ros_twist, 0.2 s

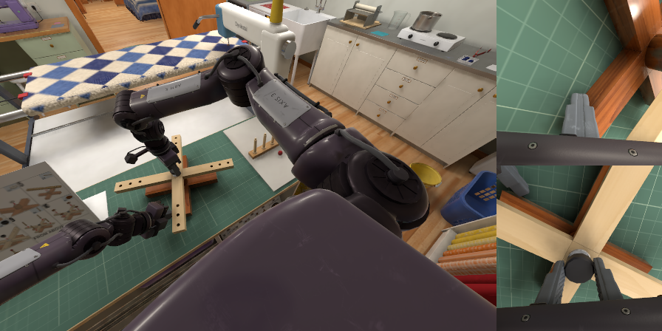R 570 -95 124, 0 0 -100, 100 7 0, 34. L 474 4 21, 17 -55 -82, 24 -78 57, 0. Base. Head -44 54. Camera 109 -50 658, 42 -41 -81, -69 -72 0

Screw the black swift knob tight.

right_twist: {linear: {x: 0.000, y: 0.000, z: 0.000}, angular: {x: 0.00, y: 0.00, z: -2.15}}
right_gripper: {position: 0.024}
left_twist: {linear: {x: 0.000, y: 0.000, z: 0.000}, angular: {x: 0.00, y: 0.00, z: 0.00}}
left_gripper: {position: 0.000}
cmd_vel: {linear: {x: 0.000, y: 0.000}, angular: {z: 0.00}}
head: {pan: 0.00, tilt: 0.00}
